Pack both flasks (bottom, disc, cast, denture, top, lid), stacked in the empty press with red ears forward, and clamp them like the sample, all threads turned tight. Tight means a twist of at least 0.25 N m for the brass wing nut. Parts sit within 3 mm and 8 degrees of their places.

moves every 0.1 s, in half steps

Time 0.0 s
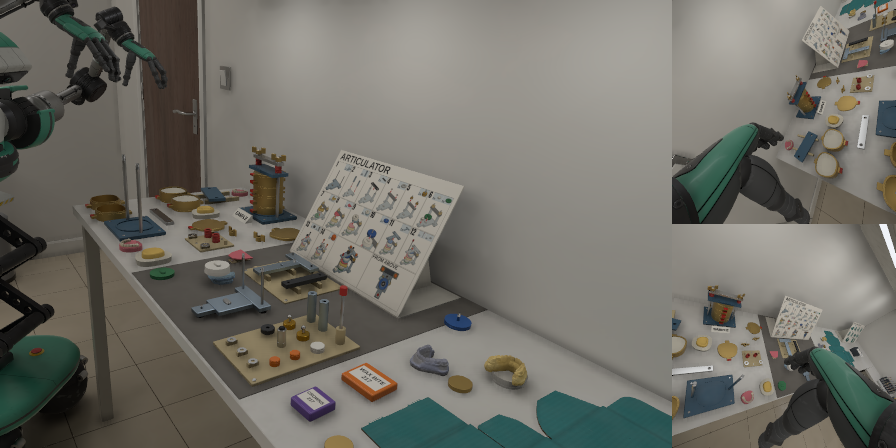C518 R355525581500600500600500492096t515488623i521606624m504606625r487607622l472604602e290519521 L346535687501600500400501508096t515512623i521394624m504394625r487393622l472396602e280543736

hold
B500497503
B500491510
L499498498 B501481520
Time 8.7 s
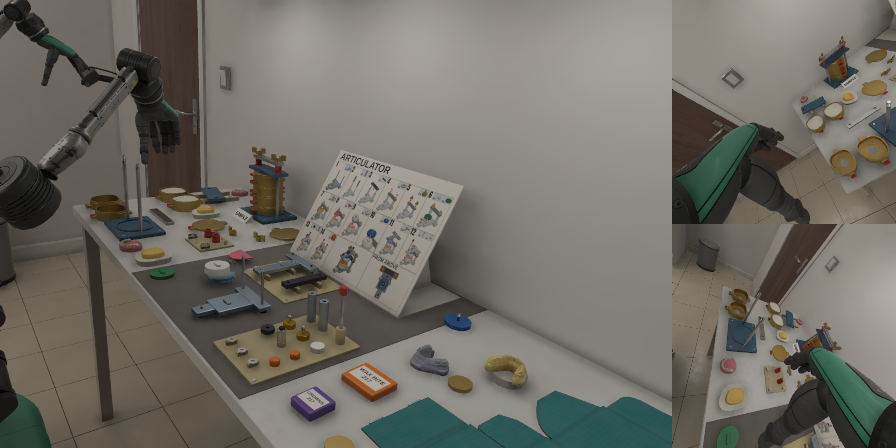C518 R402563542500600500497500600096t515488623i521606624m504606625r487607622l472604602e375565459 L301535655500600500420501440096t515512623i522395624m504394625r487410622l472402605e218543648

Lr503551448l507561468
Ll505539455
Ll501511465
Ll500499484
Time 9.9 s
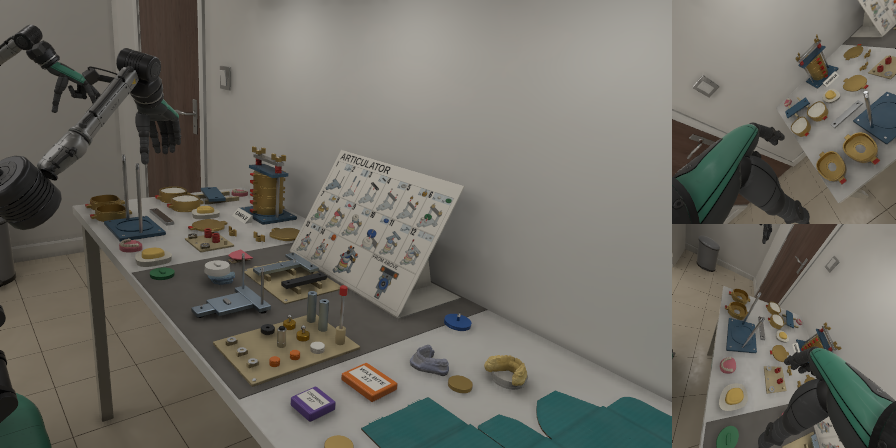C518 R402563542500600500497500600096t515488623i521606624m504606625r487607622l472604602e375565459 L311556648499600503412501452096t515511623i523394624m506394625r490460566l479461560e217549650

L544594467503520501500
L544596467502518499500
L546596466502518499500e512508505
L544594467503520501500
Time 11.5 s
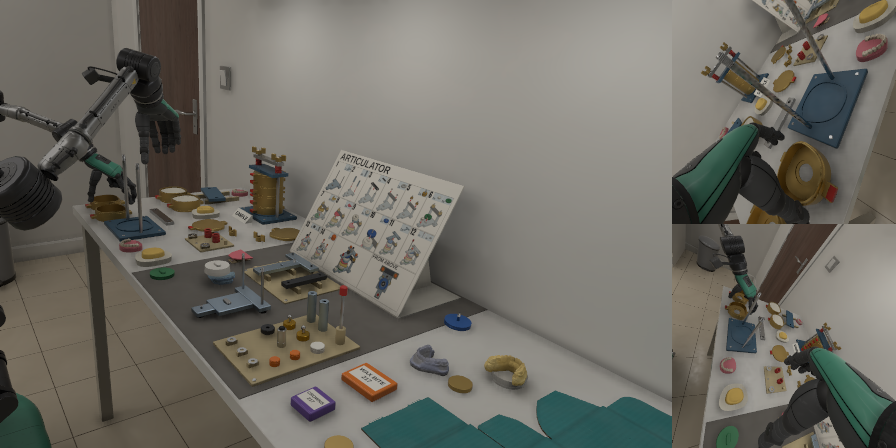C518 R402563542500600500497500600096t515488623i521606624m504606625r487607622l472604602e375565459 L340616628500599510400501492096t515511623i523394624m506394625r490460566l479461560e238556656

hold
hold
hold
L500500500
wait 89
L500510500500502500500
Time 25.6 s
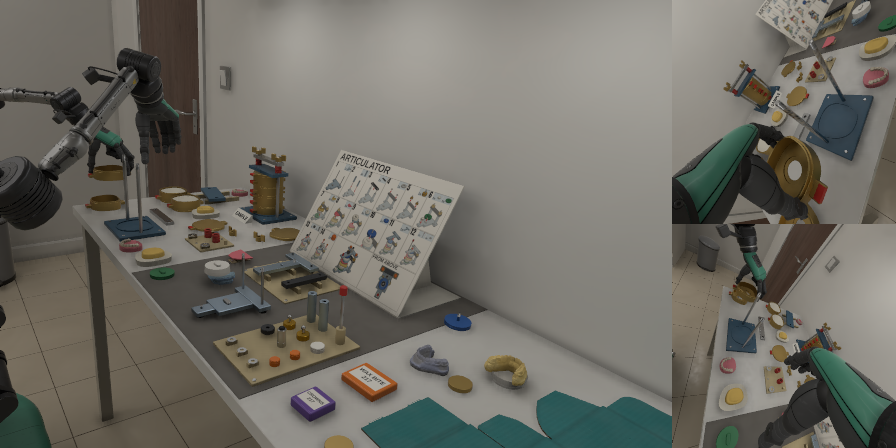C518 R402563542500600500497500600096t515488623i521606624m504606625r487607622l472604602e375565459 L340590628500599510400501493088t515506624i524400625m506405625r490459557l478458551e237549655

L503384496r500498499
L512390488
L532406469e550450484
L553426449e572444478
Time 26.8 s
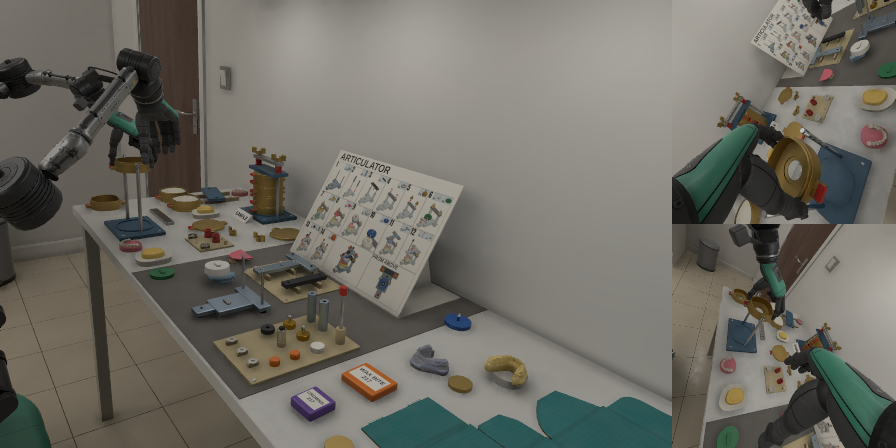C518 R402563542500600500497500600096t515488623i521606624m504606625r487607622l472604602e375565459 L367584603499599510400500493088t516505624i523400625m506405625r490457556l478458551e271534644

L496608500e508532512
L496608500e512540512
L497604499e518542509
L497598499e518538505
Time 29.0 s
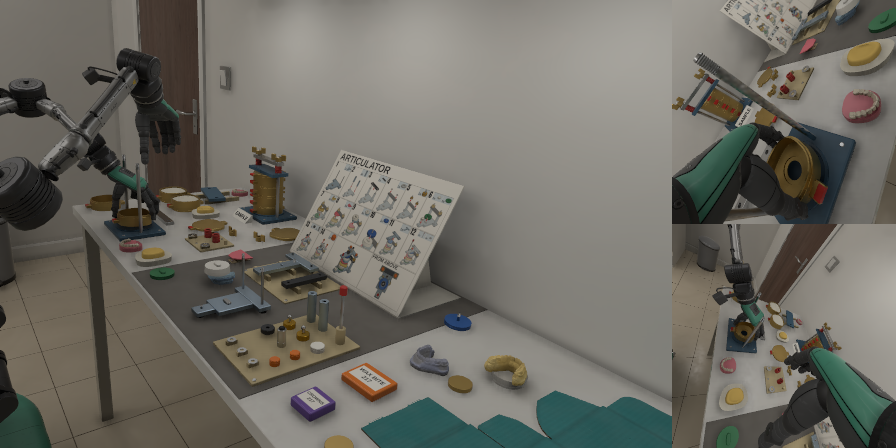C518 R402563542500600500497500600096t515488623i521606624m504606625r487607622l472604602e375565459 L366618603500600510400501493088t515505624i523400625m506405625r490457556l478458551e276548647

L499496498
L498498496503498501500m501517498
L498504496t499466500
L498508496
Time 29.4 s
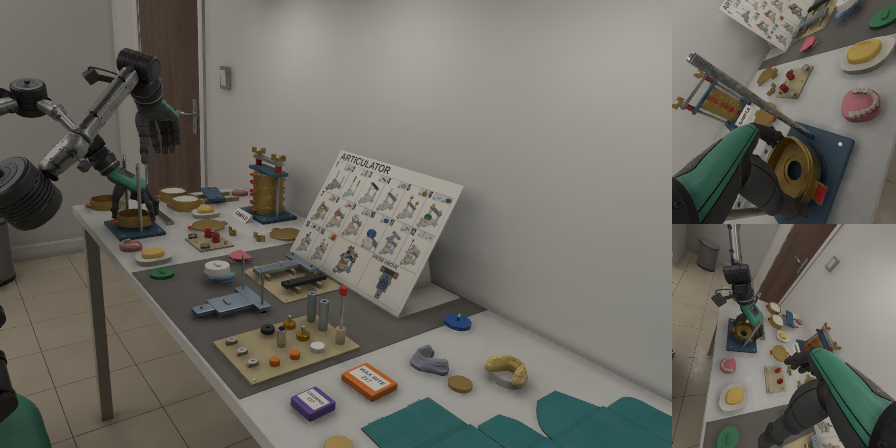C518 R402563542500600500497500600096t515488623i521606624m504606625r487607622l472604602e375565459 L366619603499599511400500492088t515506624i524401625m506405625r490457556l478458551e277548647

L497508499
L497506499
L499506498t502465501m501517499
L499504498
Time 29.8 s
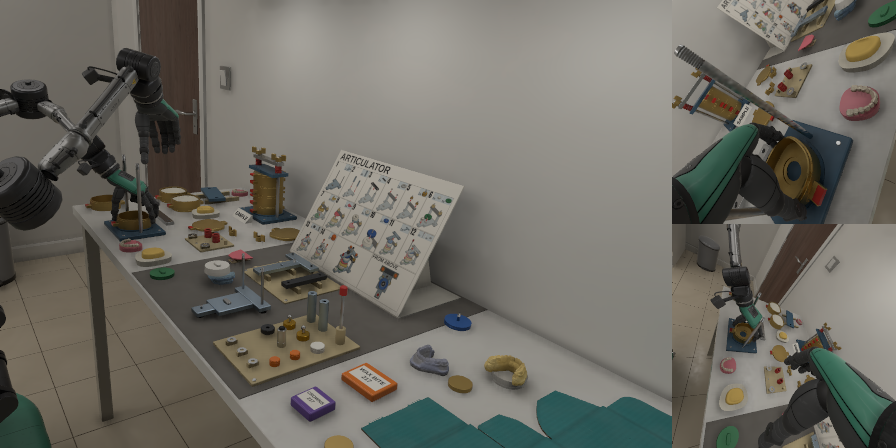C518 R402563542500600500497500600096t515488623i521606624m504606625r487607622l472604602e375565459 L366620602499599511400500492088t513506624i524401625m506405625r490457556l478458551e277549647

hold
L498504501
hold
hold
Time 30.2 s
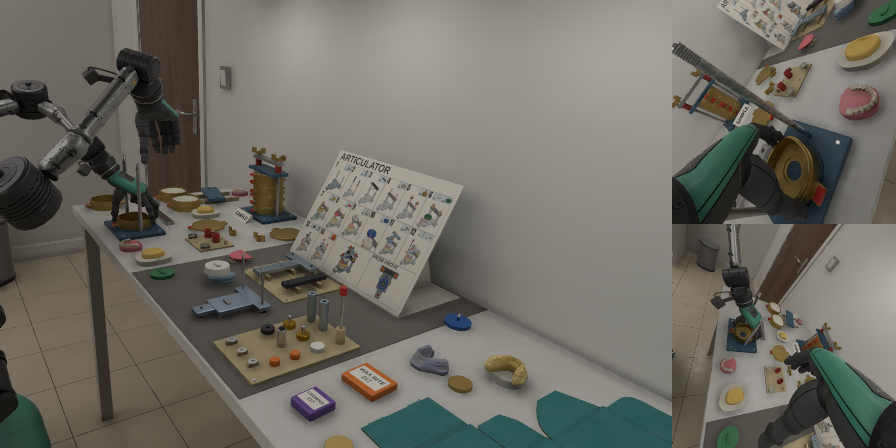C518 R402563542500600500497500600096t515488623i521606624m504606625r487607622l472604602e375565459 L366621603500599511400501492088t514506624i524401625m507405626r490457556l478458551e277549647

L497494499t503465501m500517499
L497490499
L500486500
L499484498
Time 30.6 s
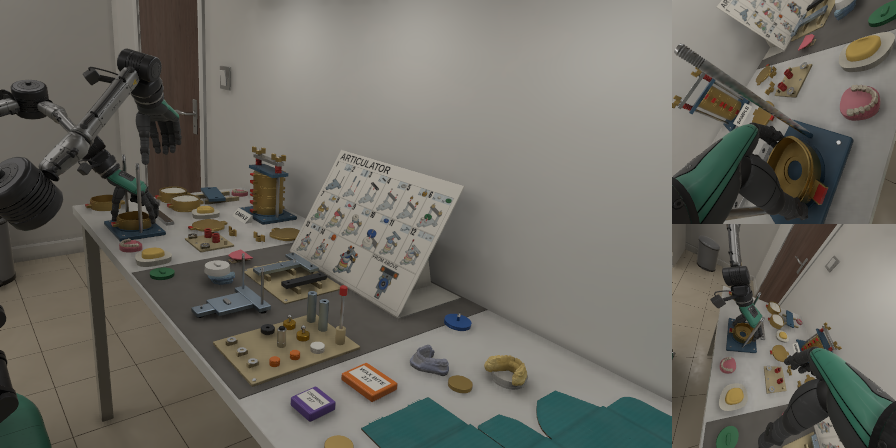C518 R402563542500600500497500600096t515488623i521606624m504606625r487607622l472604602e375565459 L366620603499599511400500492088t515506624i524401625m507405626r490457556l478458551e277549647

L499484498
L499488498
hold
L500494500
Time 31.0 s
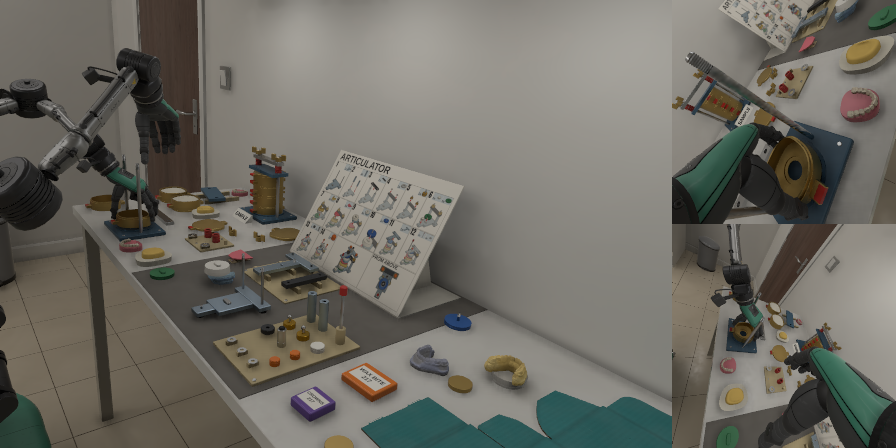C518 R402563542500600500497500600096t515488623i521606624m504606625r487607622l472604602e375565459 L366619603499599511400500492088t516506624i524401625m507405626r490457556l478458551e277548647

L500494500e501494497
Le501494497
hold
hold
hold
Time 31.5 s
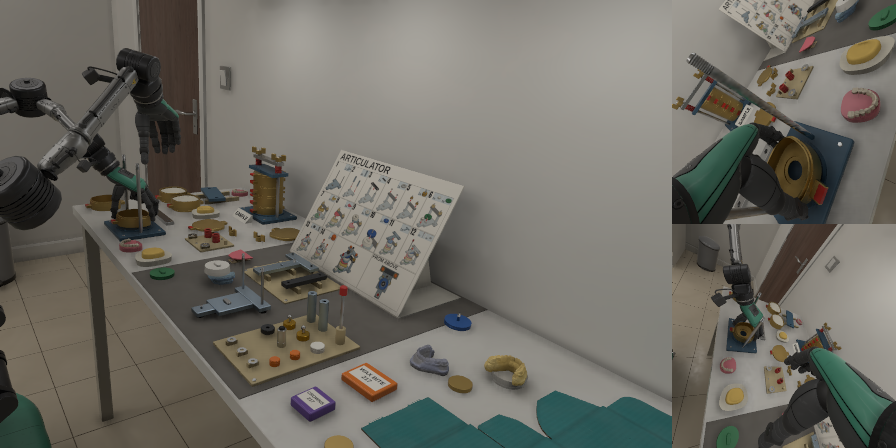C518 R402563542500600500497500600096t515488623i521606624m504606625r487607622l472604602e375565459 L366619603499599511400500492088t516506624i524401625m507405626r490457556l478458551e277548647

hold
hold
L500498500502498499500
L500502500
L499506498501498502500
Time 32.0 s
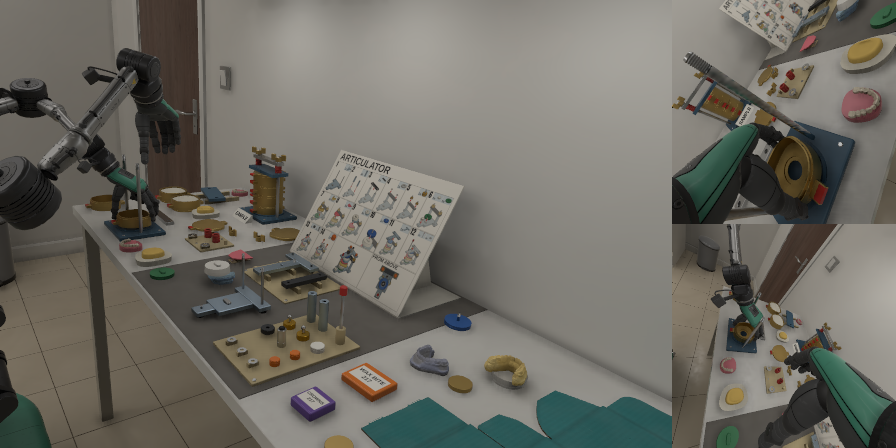C518 R402563542500600500497500600096t515488623i521606624m504606625r487607622l472604602e375565459 L366619603500599512400501491088t516506624i524401625m507405626r490457556l478458551e277548647

L497508499
L498508501
L498506501
hold
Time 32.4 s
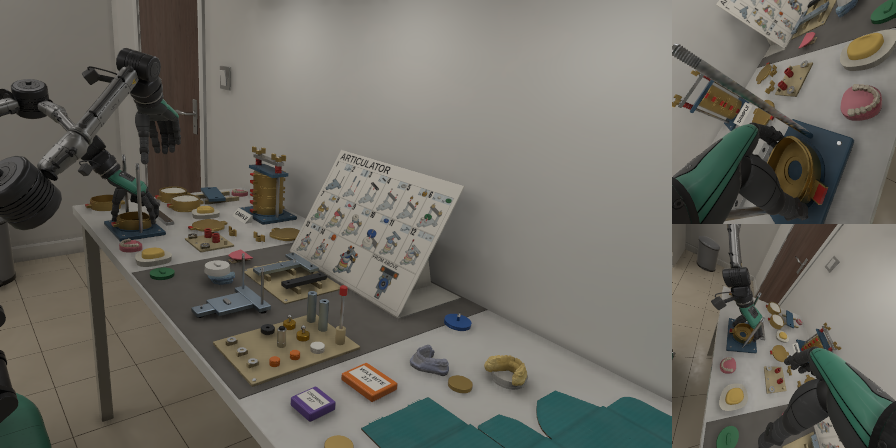C518 R402563542500600500497500600096t515488623i521606624m504606625r487607622l472604602e375565459 L366621603498599512400500490088t515506624i524401625m507405626r490457556l478458551e278549647

L499502498
hold
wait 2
L500496500500500500500
hold
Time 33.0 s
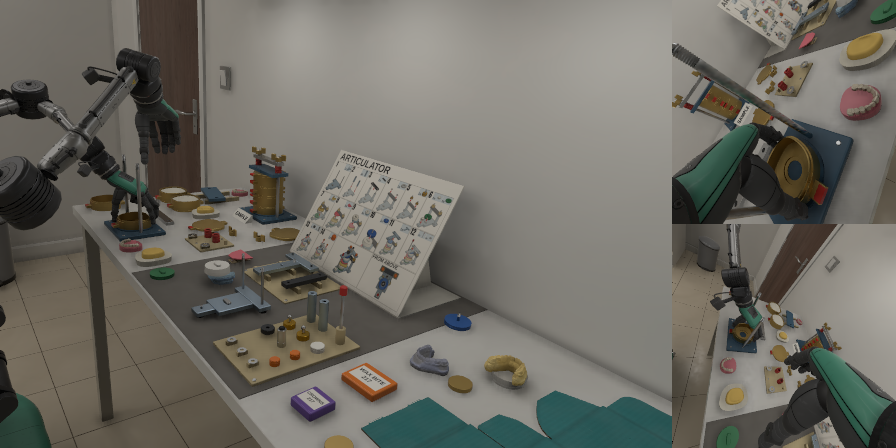C518 R402563542500600500497500600096t515488623i521606624m504606625r487607622l472604602e375565459 L366621603499599512400501491088t516506624i523401625m507405626r490457556l478458551e278549647

Lt503466501m499517498
hold
hold
hold
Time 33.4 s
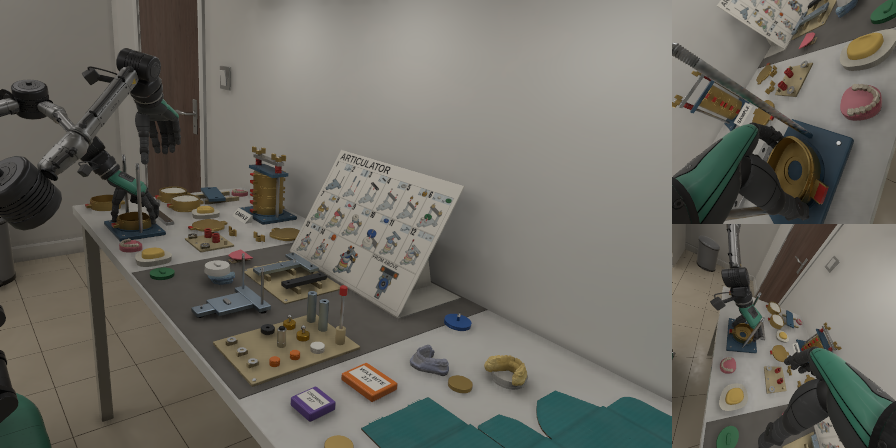C518 R402563542500600500497500600096t515488623i521606624m504606625r487607622l472604602e375565459 L366621603499599512400500491088t517506624i523401625m506406626r490457556l478458551e278549647

hold
Lt501465501
L499498498t500476502i500513502m500511499
Lt500493501i500504501m500503500
Lt500501500i500499500m500499500
Lt500501500i500499500m500499500
Lt500501500i500498500m500498500
Lt500501500m500498500
L498500501t500504499i500498500m500492500r500501502l500501501
Li500496499m500491500r500502504l500501504
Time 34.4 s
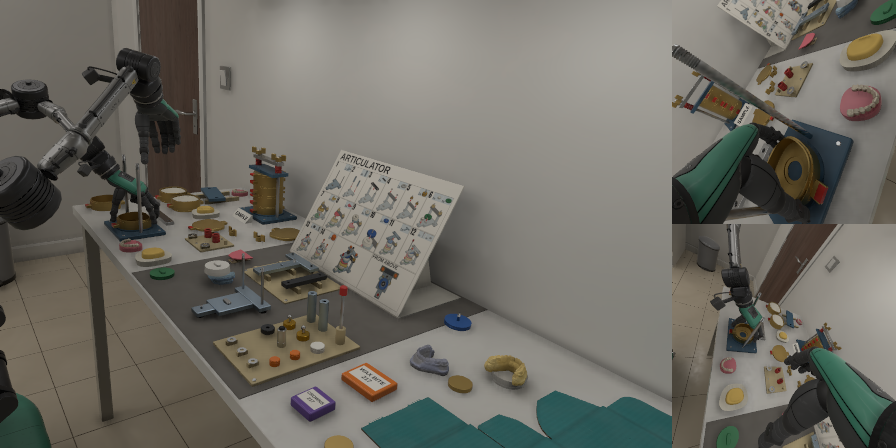C518 R402563542500600500497500600096t515488623i521606624m504606625r487607622l472604602e375565459 L366621602499599512400500490095t516510624i523397625m506402626r490457556l478458551e278549647

Lt499502500r500503505l500501503
Lt499500500i501499500r500501506l501501505
Lr500501504
Lr500500504l500500503
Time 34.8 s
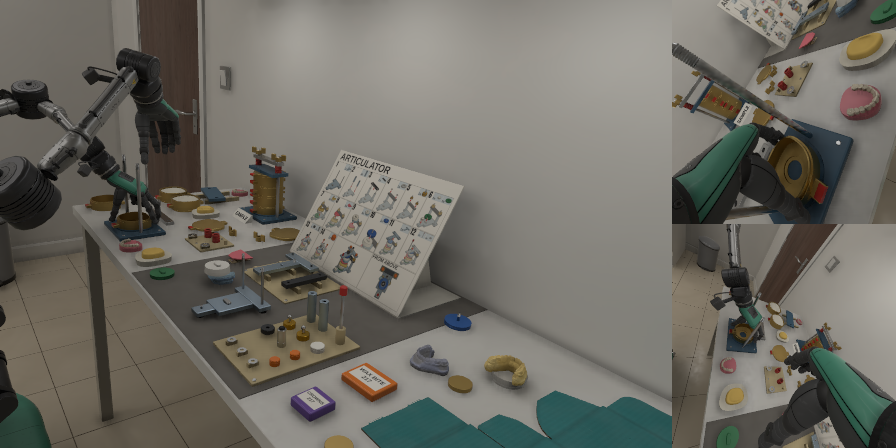C518 R402563542500600500497500600096t515488623i521606624m504606625r487607622l472604602e375565459 L366621603499599512400500491096t515512623i524394624m506394626r490460563l479460556e278549647

Ll500500502
L500498500r500500502l500500502
L500494500
L500486500
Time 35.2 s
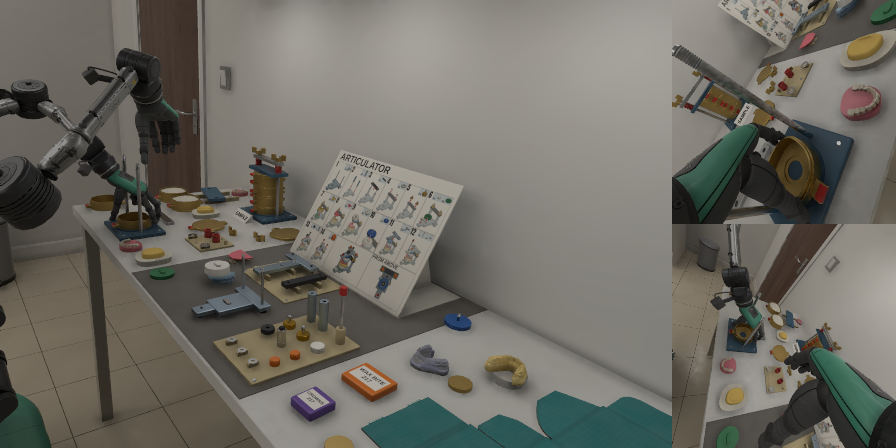C518 R402563542500600500497500600096t515488623i521606624m504606625r487607622l472604602e375565459 L366620603499599512400500490096t515512623i524394624m506394626r490460566l478460559e278549647

L500478500l501501501
L500472500
L500472500
L500478500
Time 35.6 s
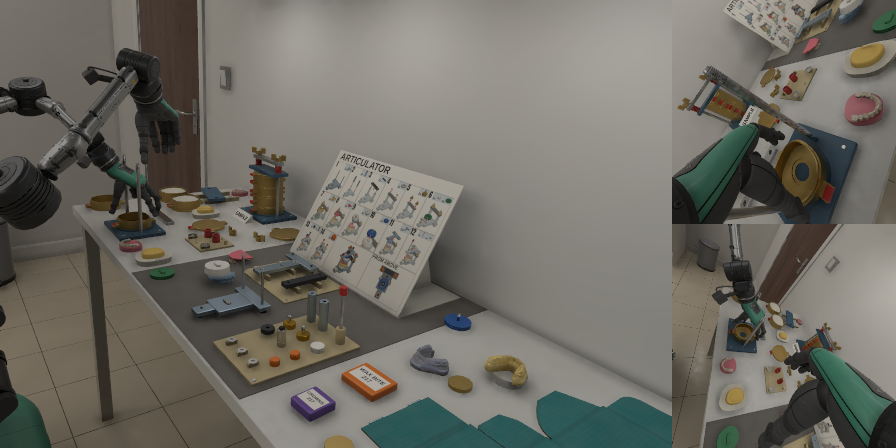C518 R402563542500600500497500600096t515488623i521606624m504606625r487607622l472604602e375565459 L366615603499599512400501491096t515512623i524394624m506394626r490460566l479461560e277547647

L500486500
L500492500
L500494500
hold
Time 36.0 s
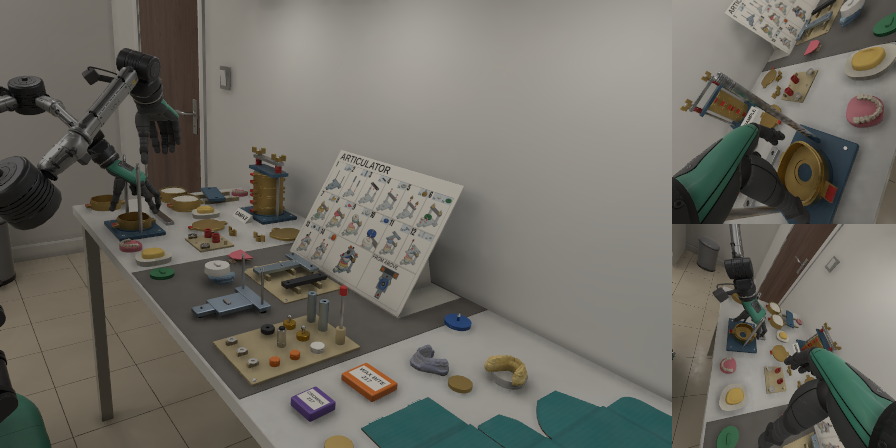C518 R402563542500600500497500600096t515488623i521606624m504606625r487607622l472604602e375565459 L366613603499599512400500491096t515512623i524394624m506394626r490460566l479461560e276546647

L500496500
hold
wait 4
L499502498
hold
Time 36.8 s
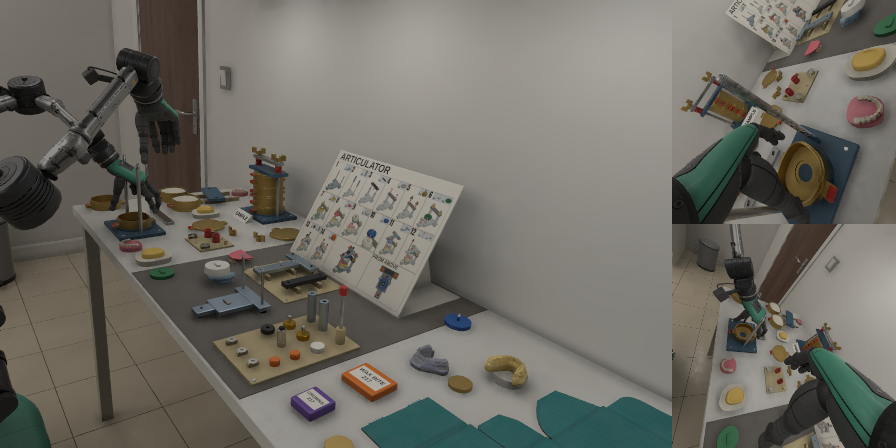C518 R402563542500600500497500600096t515488623i521606624m504606625r487607622l472604602e375565459 L366613603499599512400500490096t515512623i524394624m506394626r490460566l479461560e276546647

L500500500
hold
hold
L500480500
L500456500e492476497
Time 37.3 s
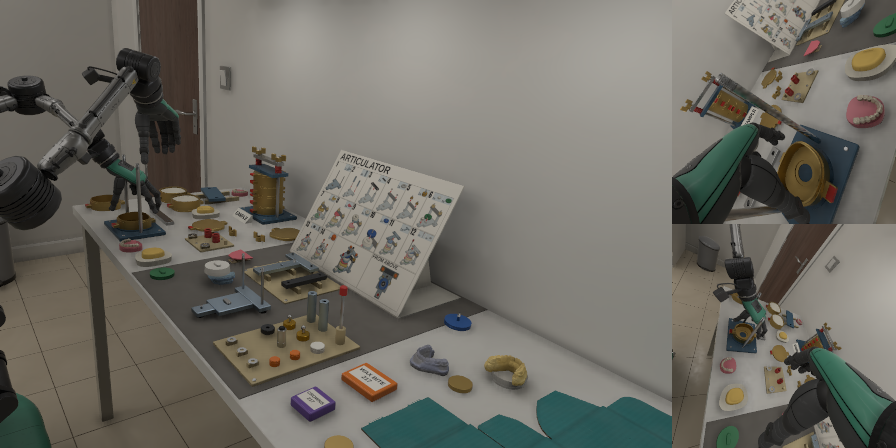C518 R402563542500600500497500600096t515488623i521606624m504606625r487607622l472604602e375565459 L366612603499599512400500491096t515512623i524394624m506394626r490460566l479461560e276545647

L500428500e489464492
L500408500e485460492
L498396501
L495400504
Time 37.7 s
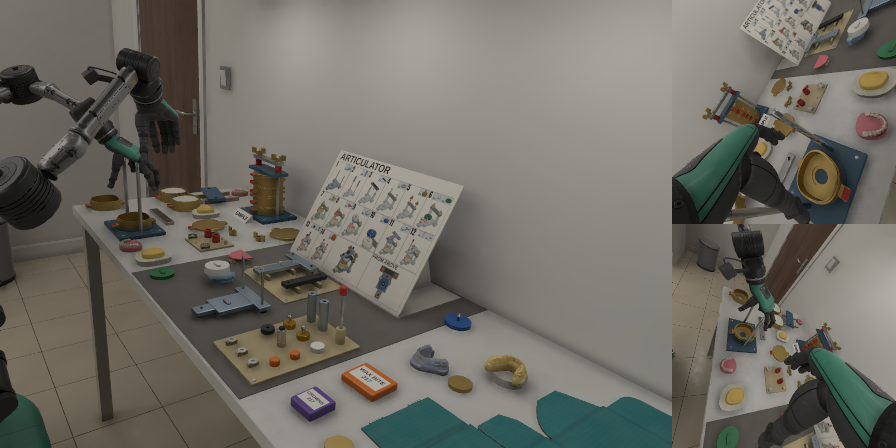C518 R402563541500600500497500600096t515488623i521606624m504606625r487607622l472604602e375565459 L366594603499599512400501491096t515512623i524394624m506394626r490460566l479461560e273538645

L491400513498502501500
L481406525498506501500
L465418542498510501500e444486514
L449434556496512502500
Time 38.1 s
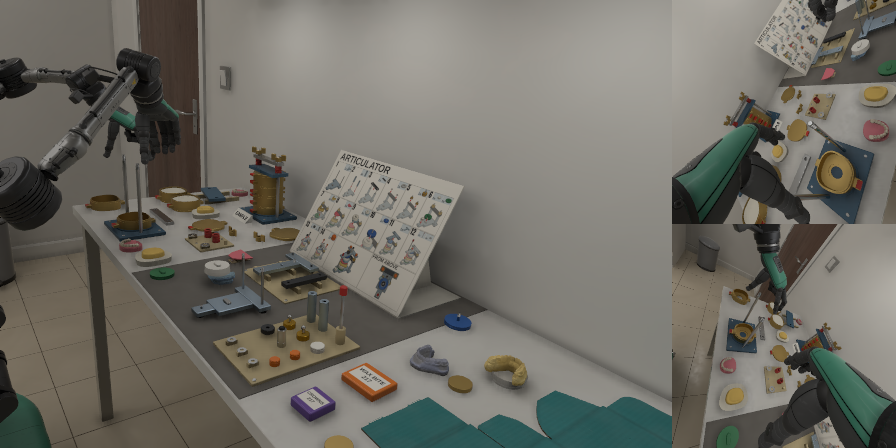C518 R402563541500600500497500600096t515488623i521606624m504606625r487607622l472604602e375565459 L362575608500599511400500495096t515512623i524394624m506394626r490460566l479461560e265534647

L440456569496514500500
L437476575494516501500
L434488579494516501500
L433490577495516503500e419536517
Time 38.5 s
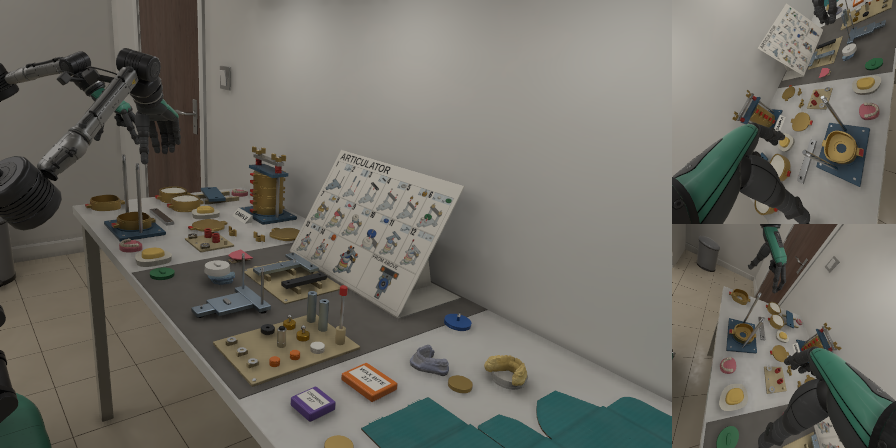C518 R402563542500600500497500600096t515488623i521606624m504606625r487607622l472604602e375565459 L348568623501600507400500506096t515512623i524394624m506394626r490460566l479461560e247540653

L433490577496516502500e425534510
L433490577496516502500e427532505
L433492577494516501500e436530500
L434490579494518501500
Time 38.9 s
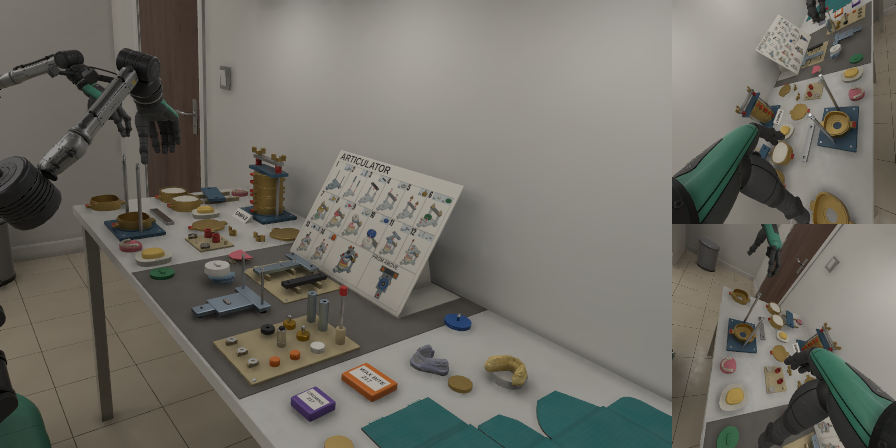C518 R402563541500600500497500600096t515488623i521606624m504606625r487607622l472604602e375565459 L336566637501600504401500516096t515512623i524394624m506394626r490460566l479461560e232547654

L435492576496518502500
L438492573496516502500
L452494557496512502500
L469494537498508501500
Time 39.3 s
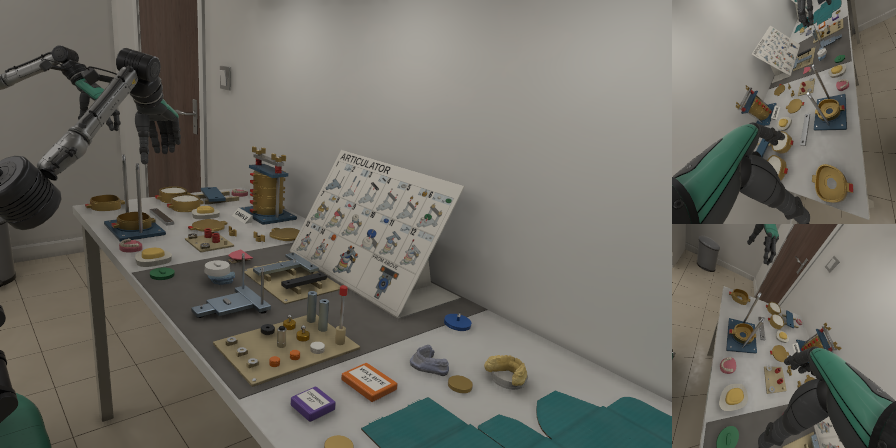C518 R402563542500600500497500600096t515488623i521606624m504606625r487607622l472604602e375565459 L321564654501600500404501529096t515512623i524394624m506394626r490460566l479461560e224552653

L481498520
L488498512500502500500
L493498508
L495498504
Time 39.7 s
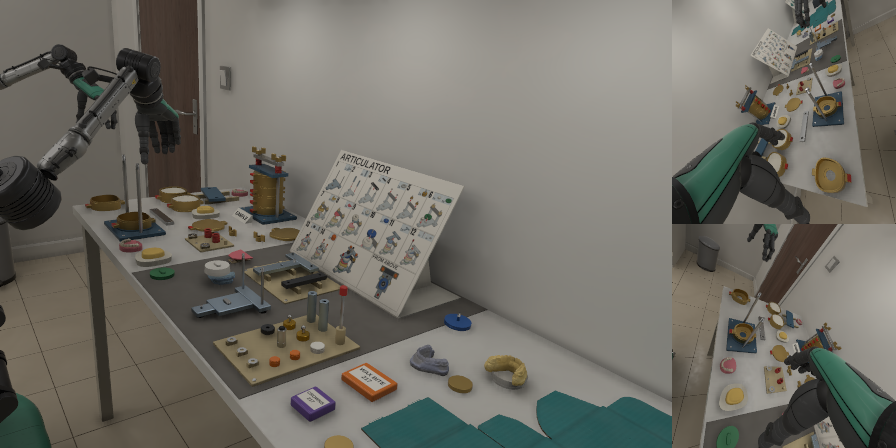C518 R402563542500600500497500600096t515488623i521606624m504606625r487607622l472604602e375565459 L318564657501600500405501531096t515512623i524394624m506394626r490460566l479461560e222553652

hold
L499500503
hold
hold
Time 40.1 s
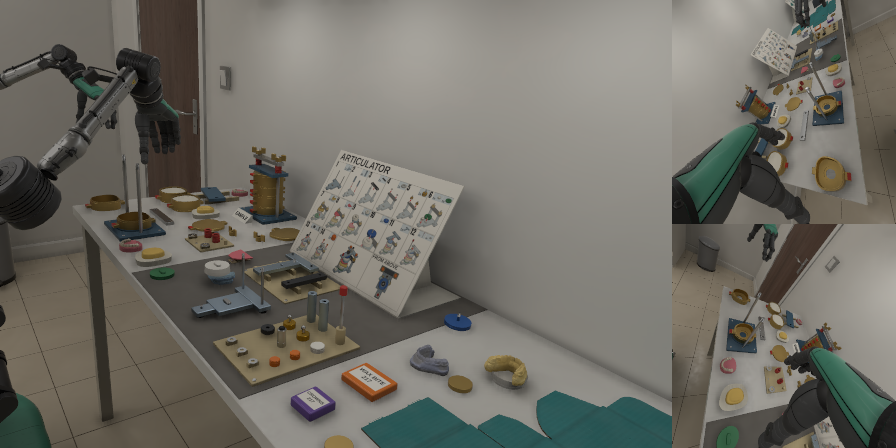C518 R402563542500600500497500600096t515488623i521606624m504606625r487607622l472604602e375565459 L318564658501600500405501531096t515512623i524394624m506394626r490460566l479461560e222553652

L499498498
hold
L500498500500502500500
hold
L500500500 B500498499
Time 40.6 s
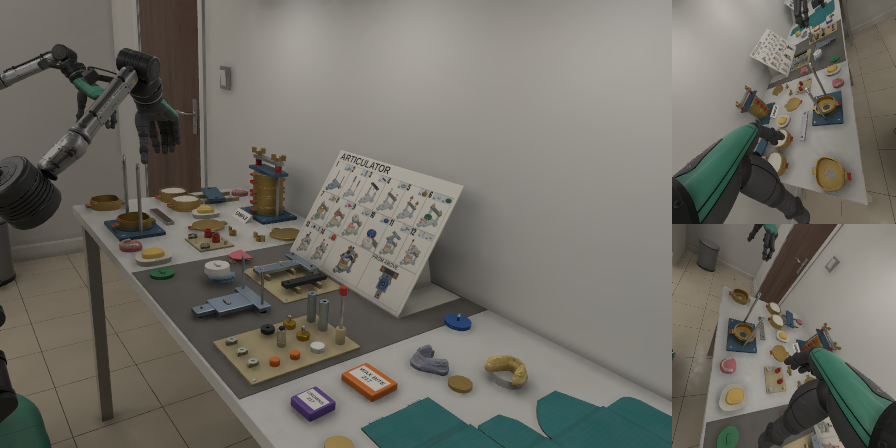C518 R402563542500600500497500600096t515488623i521606624m504606625r487607622l472604602e375565459 L318564658501600500405501532096t515512623i524394624m506394626r490460566l479461560e222553652

B501492496
B503482492
B505472487
B506462482
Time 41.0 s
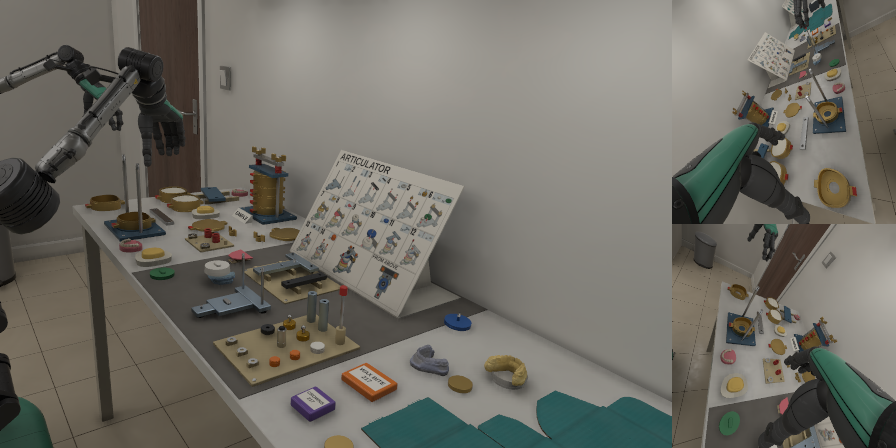C518 R406563535501600500499500600096t515488623i521606624m504606625r487607622l472604602e378565452 L325564653502600499406502534096t515512623i524394624m506394626r490460566l479461560e230553649

B507454478
B508448475
B509442473
B509437470
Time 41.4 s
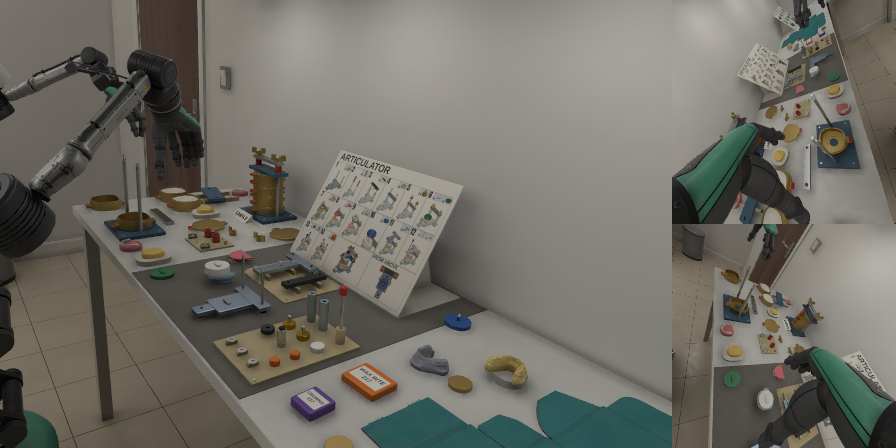C518 R425563504500600500507500600096t515488623i521606624m504606625r487607622l472604602e388565428 L353564629501600499409501541096t515512623i524394624m506394626r490460566l479461560e254553635

B509433469
B509431467
B510430467
B510431467
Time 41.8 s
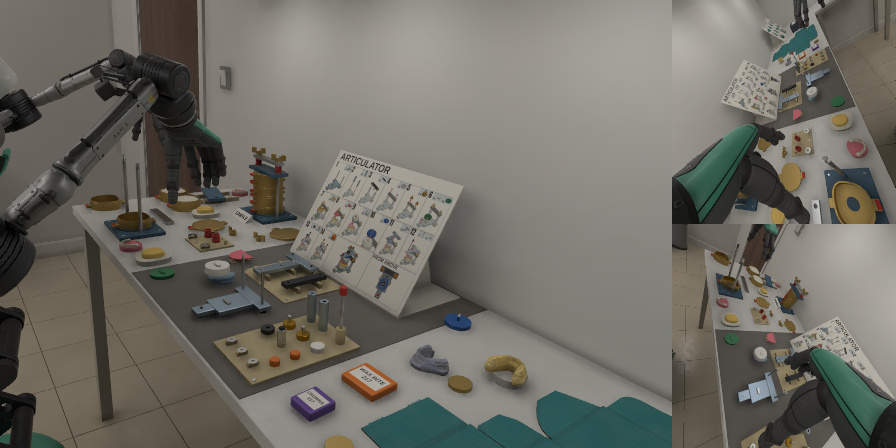C518 R441563471500600500515500599096t515488623i521606624m504606625r487607622l472604602e398565395 L380564601501600500413501549096t515512623i524394624m506394626r490460566l479461560e285553614

B510433468
B509436470
B508441472
B508447475
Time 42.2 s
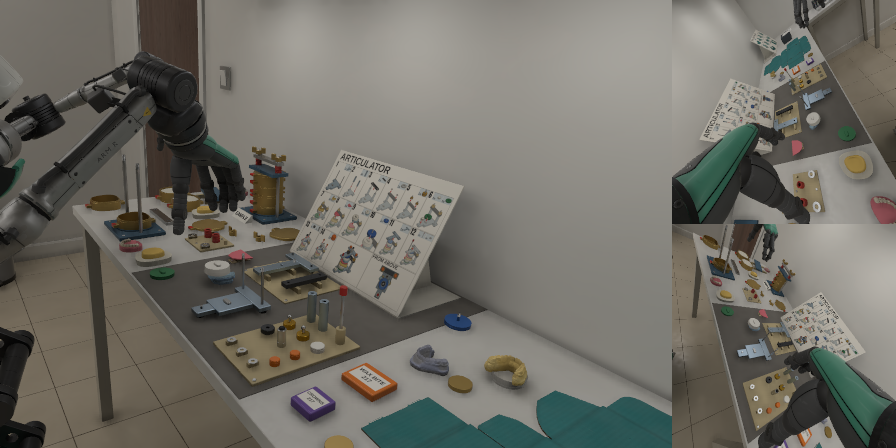C518 R456564432500600501525499597096t515488623i521606624m504606625r487607622l472604602e405565364 L408564567501600500418501557096t515512623i524394624m506394626r490460566l479461560e312553592

B507454478
B506462482
R498498505498500501500 B504471486
B503480490
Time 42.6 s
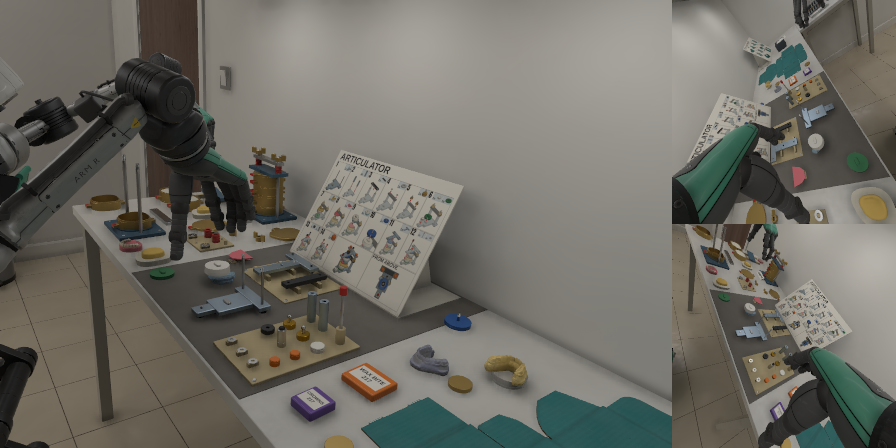C518 R461564411500600500530500595096t515488623i521606624m504606625r487607622l472604602e408565344 L421564549501600500421501561096t515512623i524394624m506394626r490460566l479461560e328553577

B502490495
hold
hold
R497498504
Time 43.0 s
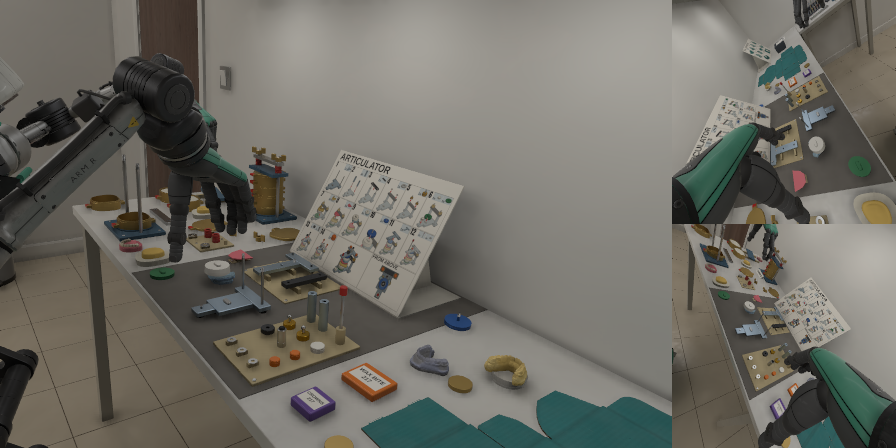C518 R462563410500600500531500595096t515488623i521606624m504606625r487607622l472604602e408565341 L422564548501600500421501562096t515512623i524394624m506394626r490460566l479461560e330553575

hold
hold
hold
hold
